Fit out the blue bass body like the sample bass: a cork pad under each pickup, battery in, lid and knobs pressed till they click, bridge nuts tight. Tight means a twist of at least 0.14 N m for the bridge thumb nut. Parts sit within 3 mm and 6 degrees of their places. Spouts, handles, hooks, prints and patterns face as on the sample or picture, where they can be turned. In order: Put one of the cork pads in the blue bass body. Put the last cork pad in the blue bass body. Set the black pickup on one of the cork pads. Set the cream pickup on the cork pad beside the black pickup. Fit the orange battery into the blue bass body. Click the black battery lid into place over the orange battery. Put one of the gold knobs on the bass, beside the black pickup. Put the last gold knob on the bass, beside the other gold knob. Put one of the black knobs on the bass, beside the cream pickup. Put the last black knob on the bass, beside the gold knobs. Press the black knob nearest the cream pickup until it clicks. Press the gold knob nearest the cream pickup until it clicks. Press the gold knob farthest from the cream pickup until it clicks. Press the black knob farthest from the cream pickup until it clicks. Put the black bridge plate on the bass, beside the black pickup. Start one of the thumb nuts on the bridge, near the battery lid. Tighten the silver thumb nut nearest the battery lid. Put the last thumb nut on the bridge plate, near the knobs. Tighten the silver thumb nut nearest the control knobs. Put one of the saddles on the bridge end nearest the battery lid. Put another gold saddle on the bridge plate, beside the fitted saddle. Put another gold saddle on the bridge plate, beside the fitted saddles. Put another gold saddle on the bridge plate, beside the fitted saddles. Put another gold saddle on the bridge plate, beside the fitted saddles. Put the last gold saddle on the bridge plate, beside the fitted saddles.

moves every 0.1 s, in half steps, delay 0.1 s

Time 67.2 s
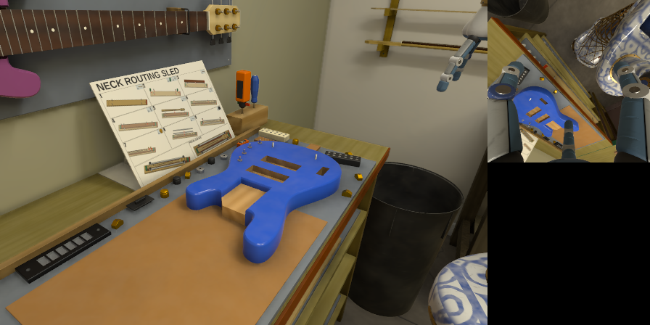C527 R625538419500600500480500402142t500418647i571541647m429541647e669495355

hold
R500494500
R500482500e500482500
R500464500e500464500
R500452500e498456501
R500450500e496458501
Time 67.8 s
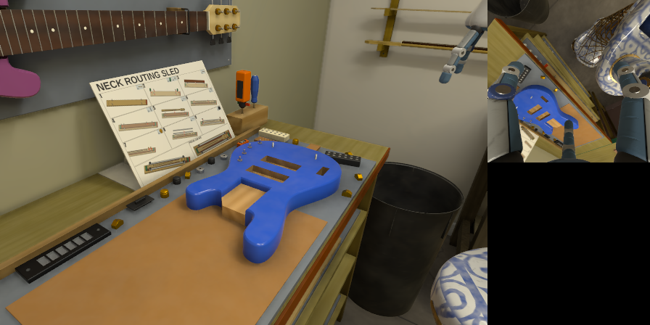C527 R625532419500600500480500402142t500418647i571541647m429541647e669491355

R500456500e498460501
R500462500e500460500
R500464500e502460499
R500472500e504460499
hold
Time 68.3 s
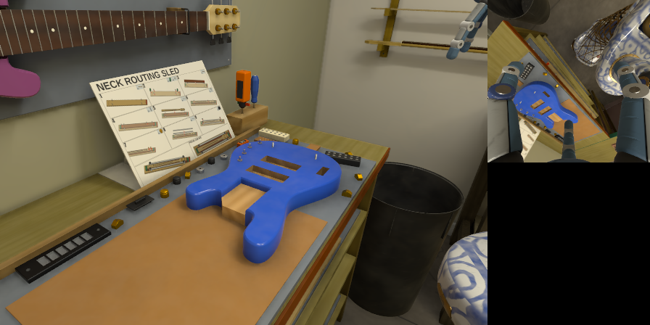C527 R625521419500600500480500402142t500418647i571541647m429541647e668480355

hold
hold
hold
hold
B501499499
B504495490
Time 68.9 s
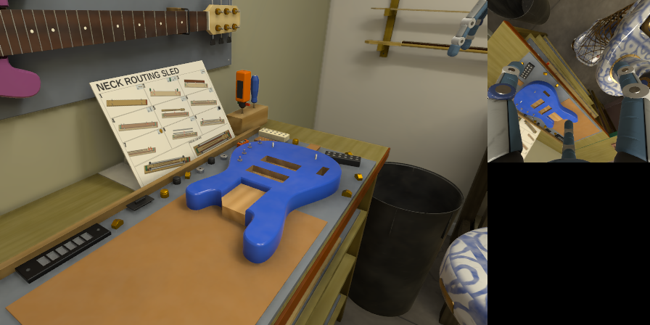C527 R625520419500600500480500402142t500418647i571541647m429541647e669477354

B510488476
B516479460
B521471448
B524466438
B526464432
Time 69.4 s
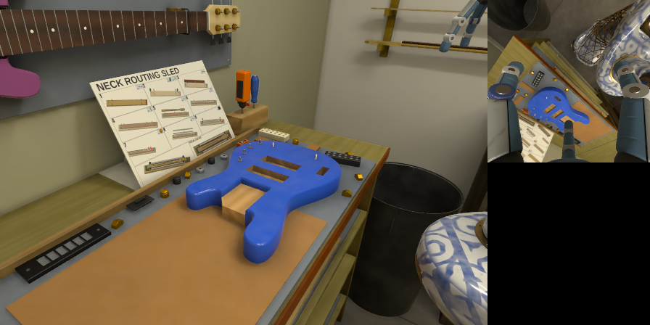C527 R629520431500600500469500405142t500418647i571541647m429541647e666477361

B526463430
B525463433
B523468441
B520473450
B514481464
